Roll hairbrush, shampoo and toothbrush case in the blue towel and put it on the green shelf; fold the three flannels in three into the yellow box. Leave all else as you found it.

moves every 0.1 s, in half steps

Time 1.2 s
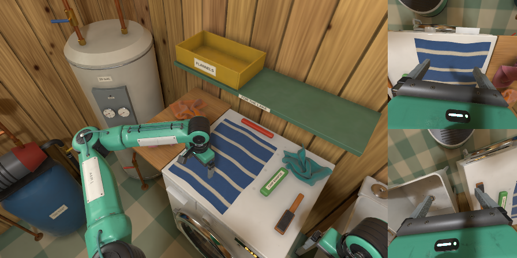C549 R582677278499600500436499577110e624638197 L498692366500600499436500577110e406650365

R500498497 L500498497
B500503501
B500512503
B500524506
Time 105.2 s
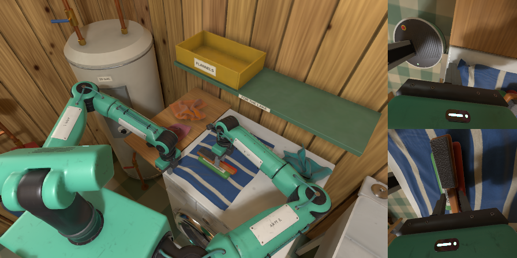C549 R522715386490599489564515575033e577666316 L464725379495600495566506574000e386643420

R505450473504502495500 L495480496504498495507
R506462443509502489500 L498474496504498495500
R506476421512502489500 L501474496504500495500
R503486412510502491500 L503480500504500495509
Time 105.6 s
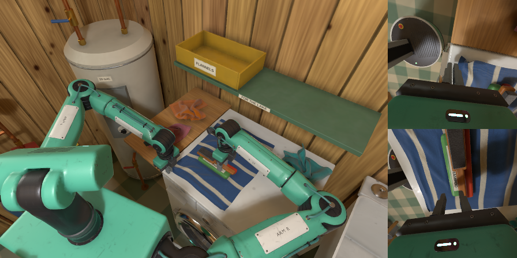C549 R523708376496600494566507575033e582661307 L463721379499600498566502575004e384640420

R497494409508502494500 L505486504
R493500408505500494500 L506488505503500500508
R489508407503500497500 L509490508
R485518409501500498496 L512492510501500498508
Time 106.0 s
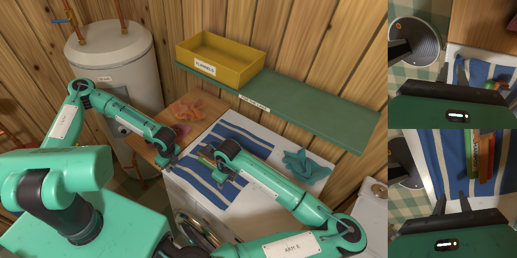C549 R522709356500600500566500575033e587661291 L465718380499600500566500575020e385639419

R484532416e510508444 L514494512
R483542426e508512450 L515498513
R488542451e503514469 L512506507
R494536479 L506514502
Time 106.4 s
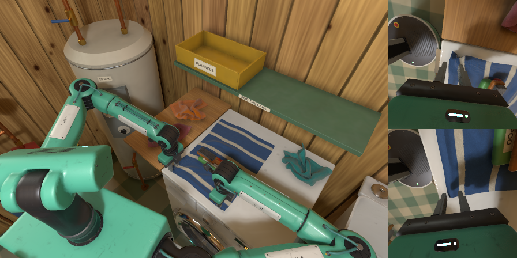C549 R519718340500600500566500575029e589664281 L469719382500600500566500575028e386639419

R497518495 L502510501
R497504497
hold
hold
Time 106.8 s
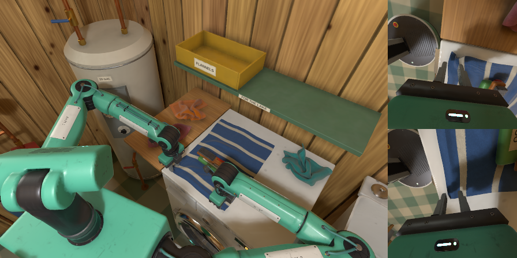C549 R519720340500600500566500575029e589665280 L469720383500600500566500575028e387640419

R497504497 L498506499
R497512497 L499514502
R497520495 L499522502
R495522493 L499526502
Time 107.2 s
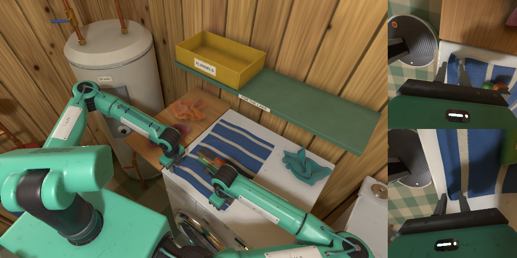C549 R519723339500600500566500575029e589666280 L469724383500600500566500575028e388642420

R497516495502500501500 L498520499
R498510496 L498512499
hold
R496500499
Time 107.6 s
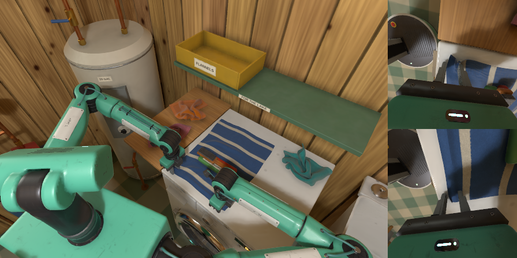C549 R519725338500600500566500575029e589667278 L469726383500600500566500575028e388644420

hold
hold
R498498499 L498500499
R498500499 L498502499
R498502499 L497504500
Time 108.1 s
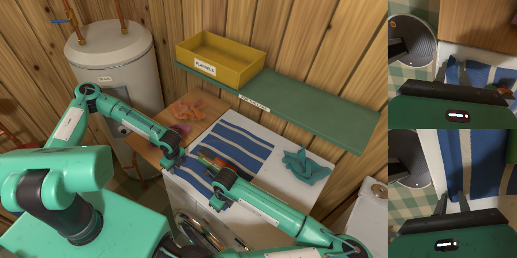C549 R519726338500600500566500575029e589667278 L469727383500600500566500575028e388644420

R498504499 L497504500
R498504499 L497504500
L498506499
R498504499497500500495 L497506500500500500495
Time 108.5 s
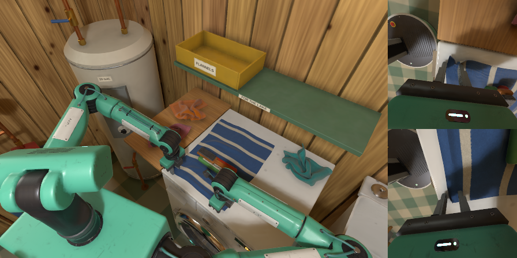C549 R519726338500600501566500575029e589668278 L469727383500600500566500575028e388644420

hold
L497504497
R497504497
R497504497500500500496 L498504499500500500496
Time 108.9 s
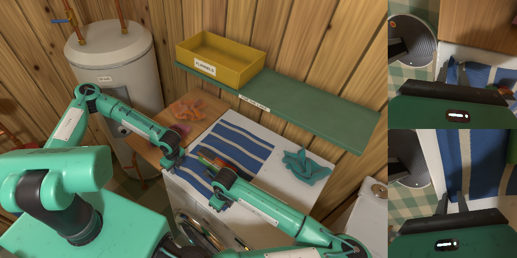C549 R519726338500600500566500575024e589668279 L469727383500600500566500575023e388645420

hold
R497502497499500502497 L496504499500500500497
hold
R497504497499500502497 L497504500500500500497
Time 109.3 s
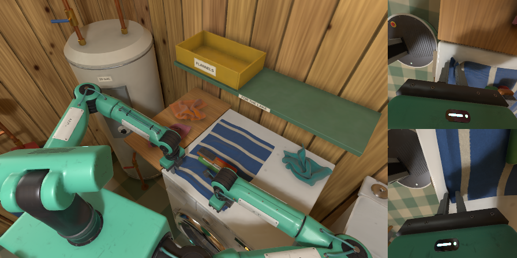C549 R519726338500600500566500575017e589668279 L469727383500600500566500575016e388645420

hold
R495504496500500500496 L497504497500500500496
hold
R495502496499500502497
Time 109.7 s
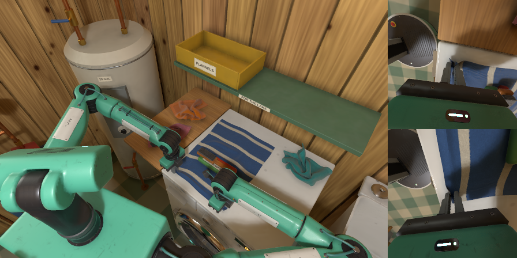C549 R519726338500600501566500575010e589668279 L469727383500600500566500575009e388645420

hold
R497504497500500500505
hold
R498504499497500500497 L496504499500500500497
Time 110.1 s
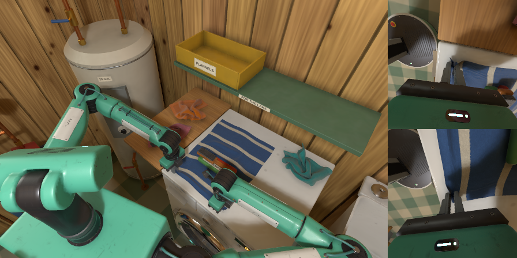C549 R518726338500600501566500575010e589668278 L469727383500600500566500575009e388645420

hold
R497504497 L495504496500500500503
R497504497500500500500
R497504497500500500495 L496504499500500503495
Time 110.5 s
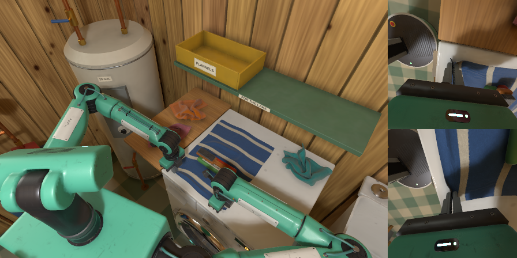C549 R518726338500600500566500575004e589668279 L469727383501600500566499575004e388645420

L496504499
L496504499500500500500
R497502497
hold
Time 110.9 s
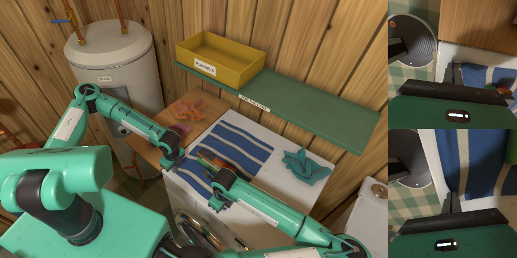C549 R518726338500600500566500575003e589668279 L469727383501600500566500575002e388645420

hold
R497504497
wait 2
R494498492496500505500 L491498492496500505500
R487492487492500506500 L486492486494500508500
R483488480490500509500 L481486482491500511500
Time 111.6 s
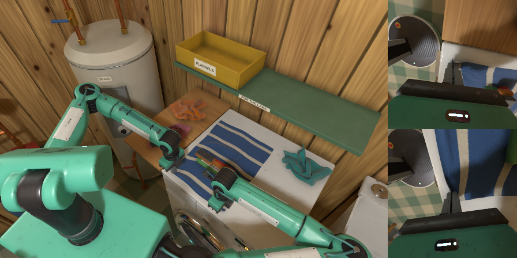C549 R517725336496600496566505575003e589668279 L468726381497600497566505575002e388645420

R478486476488500511500 L478484479487500513500
R478490476485500511500 L475490477487500513500
R478494476485500511500 L475496477487500513500
R476496475485500511500 L476496475487500513500
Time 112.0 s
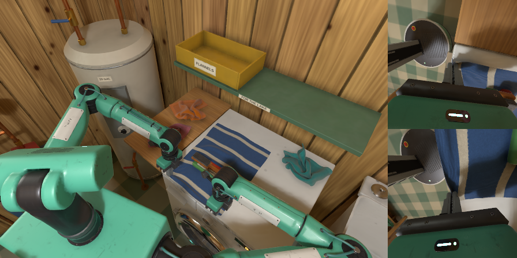C549 R512723331488598486565518574003e589668279 L463724376488598487565518574002e388645420

R476496472487500513500 L476496475487500513500
R476496472486500514500 L475498474486500514500
R475498474484500513500 L475498474484500513500
R475498474485500511500 L474498475485500511500
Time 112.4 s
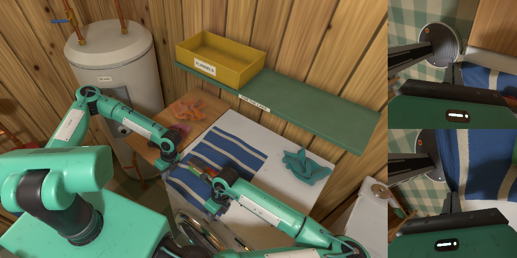C549 R508723326478595476563532571003e588669278 L458724370479595476563532571002e388648420

R475498474485500511500 L474498475487500513500e503506500
R481498479490500509500 L479498478490500509500
R487498484493500505500 L486498486494500508500
R492498491496500502500
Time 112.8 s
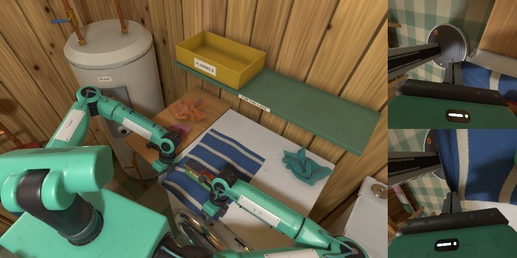C549 R504723322473591470561540568003e588670278 L455724367472591470560541569002e388649420

hold
hold
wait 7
R500488503499500502500 L500488500497500500500
R503478505497500503500 L502478504496500502500
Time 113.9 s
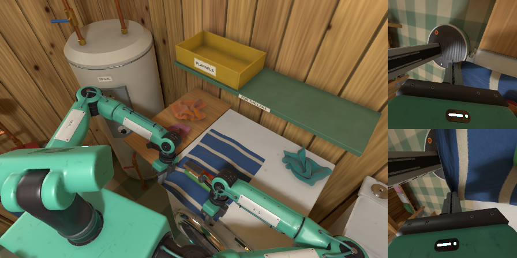C549 R504722322473591469560541568003e588670278 L455723367472591469560541568002e388649420

R506470508495500503500 L505468509495500503500
R508464512493500505500 L507464511493500505500
R511462515492500506500 L510462513493500505500
R513464516492500506500e502482507 L513462516495500506500
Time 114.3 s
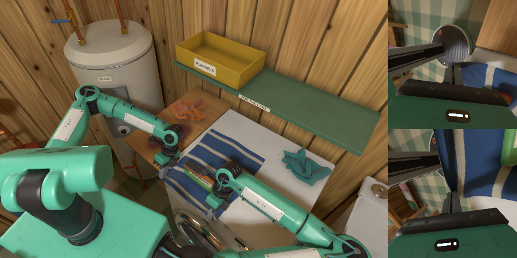C549 R506716324470589466559545567003e589668279 L457717369470589465559546567002e388647420

R514464517493500505500 L514464517494500508500
R516466518493500505500 L514468517492500506500
R517470520492500506500 L516470518492500506500
R518472523492500506500 L518472523492502506500
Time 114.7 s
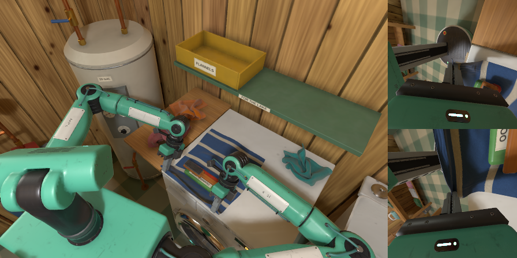C549 R510708329466586462557552564003e589665280 L460709373466586461557552564002e391645420

R519476524492500506500 L521476525494500508500e525494495
R521480525491500508500 L521480525494500508500e525496495
R522484526491500508500 L522484526492500506500e528504495
R524486528492498506500 L524486528491500508500e532504493
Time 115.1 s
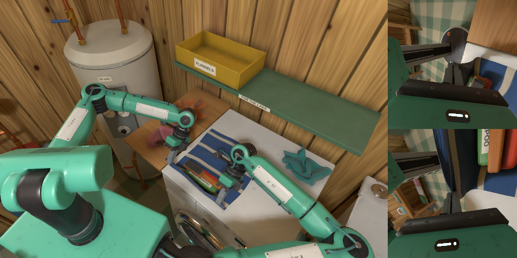C549 R516703335460580456553560560003e588664283 L466704380461581455553559560002e396644419

R524490528492498506500 L524490528491500508500
R524492528492500506500 L524492528492500506500
R524498528492500506500 L522498526494500508500
R522502526492500506500 L521502528494500508500
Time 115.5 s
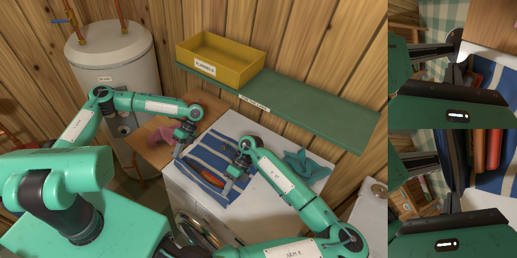C549 R522702342456575451549566557003e588665287 L472703386457575450550566556002e404646417

R522508526492500506500 L522508526492502506500
R521512528492500506500e495504525 L522512526492500506500e540514489
R521516525492500506500 L521516525492500506500e544506485
R519520524493500505500 L519520524495500506500e545504483
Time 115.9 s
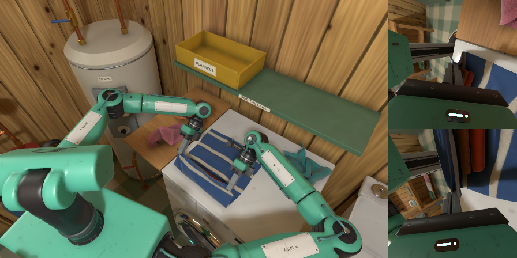C549 R526704347453570447546571553003e587667291 L477705392453570446547571552002e412649414

R516526518495500503500 L517526520496500505500e540512484
R513528516495500503500 L513528516496500505500e538522485
R508522512 L508522512
R505514507499500502500 L504514508499500502500
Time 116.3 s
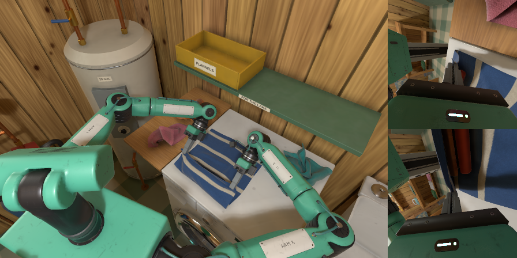C549 R530710352450566444544575549003e585670295 L481711396450566444544575550002e419652412

R500506500 L499506502
hold
hold
hold
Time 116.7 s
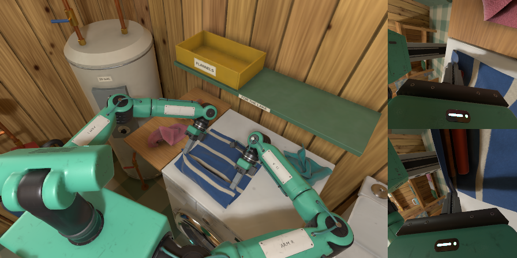C549 R531712352450566444544575549003e585670295 L481712397450566443543575549002e419653411

R499502502 L497502500
R500508503 L499504502
R502512504 L500504500
R502514507e497496513 L500504500501502498500
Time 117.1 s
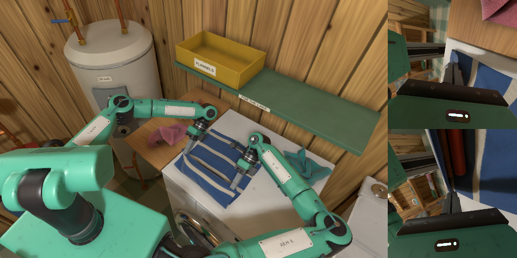C549 R531713353450566444544575549003e585671296 L482713397450566443543575549002e420653411

R502514507501500498500e499486510 L502506501
R502512507e498490512 L500506503
R502510504 L499506502
R500506503 L498502499501500498500
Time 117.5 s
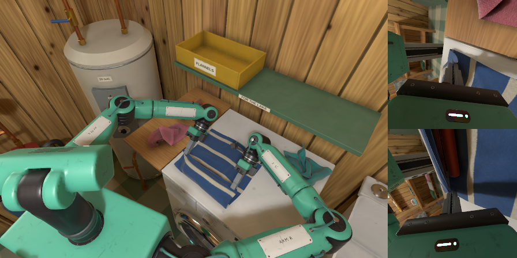C549 R532717355450566444544575550003e585669297 L482715398450566444544575550002e421654411

R499502502 L498500499
hold
hold
R498498499501500498526 L497500500500500500525
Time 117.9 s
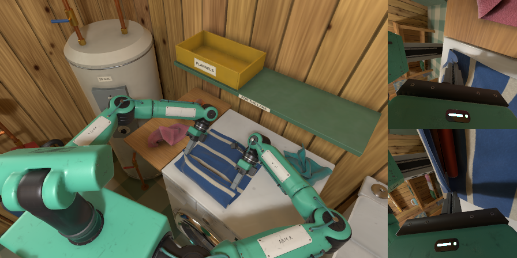C549 R532717355450566444544575550003e585669297 L483715398451567445545574550002e420654411

hold
R498498499500500500500 L497498497
hold
hold
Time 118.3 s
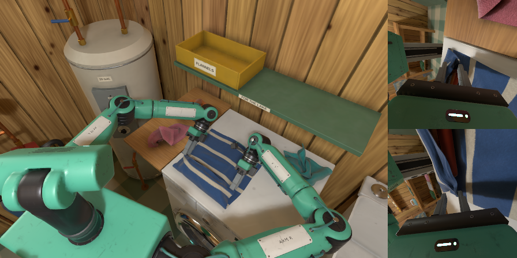C549 R533717355451567444544575550029e585669297 L483715398450567444545574550027e421654411

hold
R506492508504500495500 L505496512503500497500
R516488518509500492500 L516492524506500492500
R524488528515500489500 L524492533513500487500
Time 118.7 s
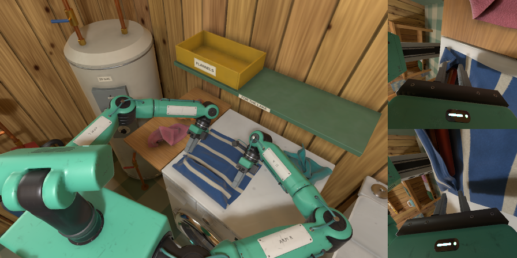C549 R535716357452570447546572552029e585668298 L485714400452569446546572551027e422654410

R528490531517500486500 L528494539518500484500e515482492
R528492531518500481500 L527496536520498483500e511478493
R524496528518500481500 L524500530520500483500
R521500525520498483500 L521504528521500481500
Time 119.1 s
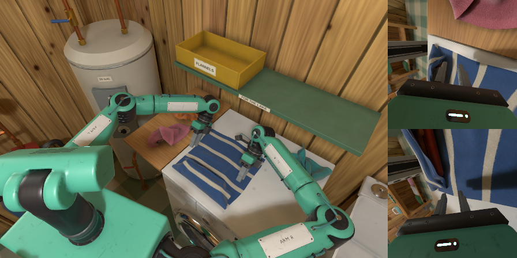C549 R542715364463583458555556562029e585665298 L492714409463583458555556562027e423649409

R521500525523498482500 L519506527519500480500
R518504523521500481500 L515508523519500480500
R515506520520502483500 L513510519520500483500
R510504513514500486500 L508510512516500487500
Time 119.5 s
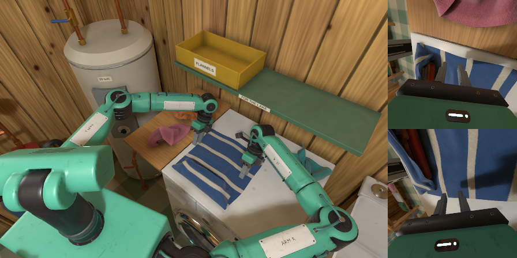C549 R546717369474592471561538569029e586663297 L495717414475592471561538569027e420647411

R505502507510500491500 L503508505510500491500
hold
R498500499
L498498499
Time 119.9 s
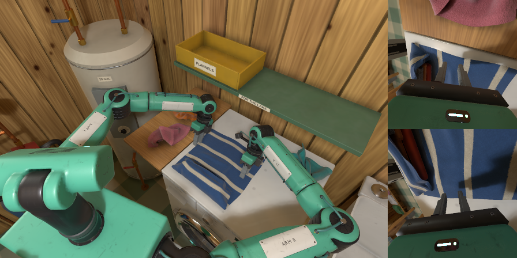C549 R546717370477594475562534570029e586663296 L496718415477594474562534570027e418646412

R498498499
R499498502501500498500 L500500500501500498500
R510500513508500494500e498492509 L508502512508500494500e508494496
R521504528513500487500 L519504527513500487500
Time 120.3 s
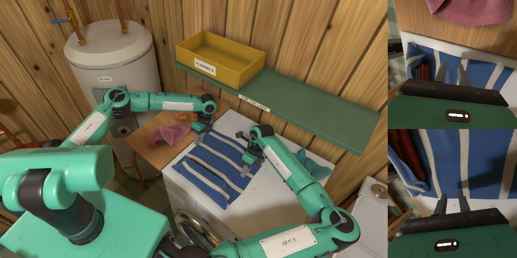C549 R547717371479595477563531571029e586662296 L497718416479595476563532571027e418645411

R532508542520500483500 L534506541518500481500
R540512552522498479500 L543512551522498479500
R546510557522498479500 L548512555524498481500
R549510559521500481500 L549512557521500481500e530510486
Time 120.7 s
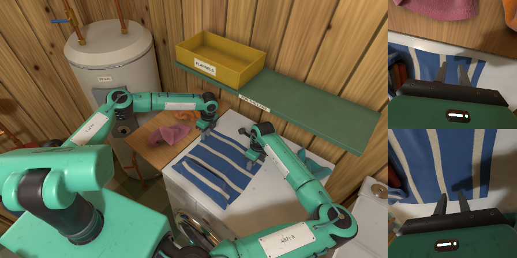C549 R558720384494600493565509575029e585662298 L507721428494600493566509575027e421646410

R550510562518500484500 L552512559517500483500e541516479
R550510562513500487500 L549510559513500487500
R539508550509500492500 L538508545509500492500
R524504533 L525506529507500495500
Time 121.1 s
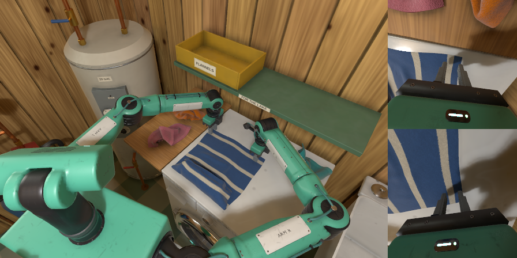C549 R568723396501600502566498575029e583663304 L517724440502600501566498575027e429650406

R510498513503500497500 L510502513
hold
hold
hold
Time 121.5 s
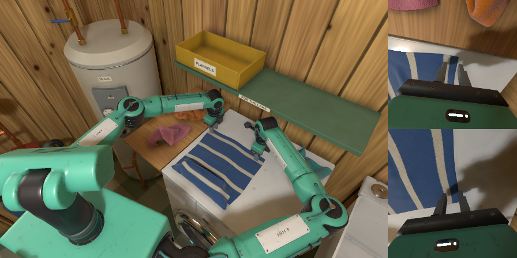C549 R569723397502600502566497575029e583663305 L518724441502600502566497575027e431651405

R501502498 L500500500
R504506498499500502500 L503504500499500502500
R507508498497502503500 L503508497497500503500
R507508498497502503500 L503510497496500502500
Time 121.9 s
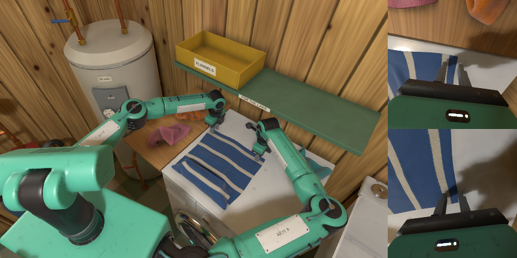C549 R570725397501600501566498575029e583663305 L519726441501600501566499575027e434653403

R505506497497500503500 L501508498
R503502497 L500504500499500502500
hold
R498498499
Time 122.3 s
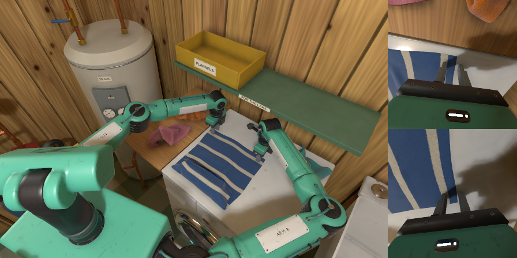C549 R571726397500600500566500575029e583664305 L520727441500600500566500575027e436655401

hold
hold
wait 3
L494498498
hold
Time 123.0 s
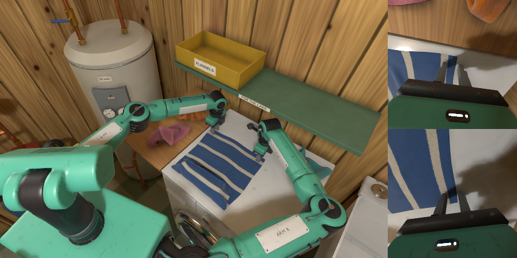C549 R571726397500600500566500575029e583664305 L520727441500600500566500575027e436655401

hold
hold
L497498497
R497502500 L497502497
R497504500 L497504497
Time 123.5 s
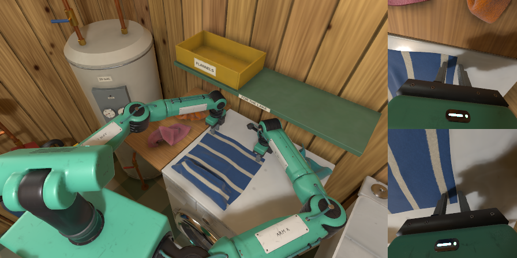C549 R571726397500600500566500575029e583664305 L520727441500600500566500575027e436655401

R497508497 L497504497
L497506497
R498506499
R498506499500500500495 L497506497500500500496
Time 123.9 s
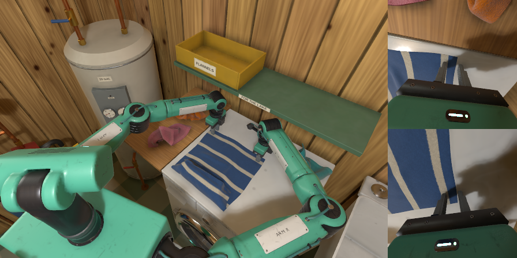C549 R571726397500600500566500575029e582664305 L520727441500600500566500575025e437656401

hold
R497506497
hold
R498506499498500499496 L497506497500500500495
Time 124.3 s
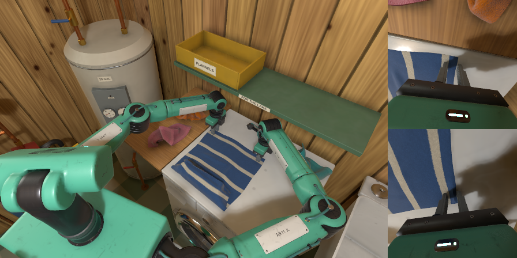C549 R571726397500600501566500575023e583664305 L520727441500600500566500575023e437656401

L497504497
hold
R498504499500500500497
R498504499500500500490
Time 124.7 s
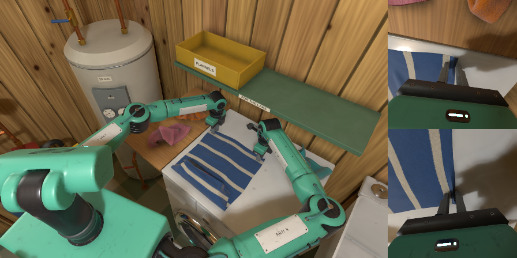C549 R571726397499600500566501575016e582664305 L520727441500600500566500575018e437656401

hold
R498506499501500498505 L494504498501500498496
hold
R497504497
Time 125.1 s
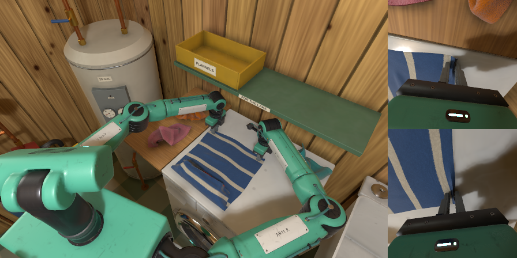C549 R571726397500600500566500575014e582664305 L519727441500600500566500575014e436655402

L497506497
R497506497 L497506497500500500497
hold
L498504499
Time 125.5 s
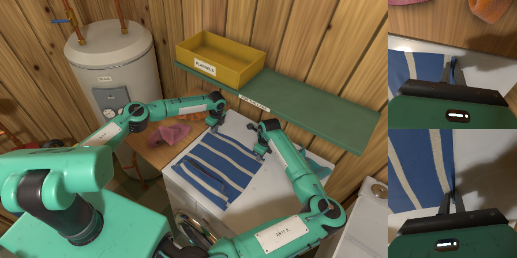C549 R571726397500600501566500575014e583664305 L519727441500600500566500575012e436655402

hold
R497506497500500500497 L497506497500500500497
L496506499500500500508
R498506499500500500497
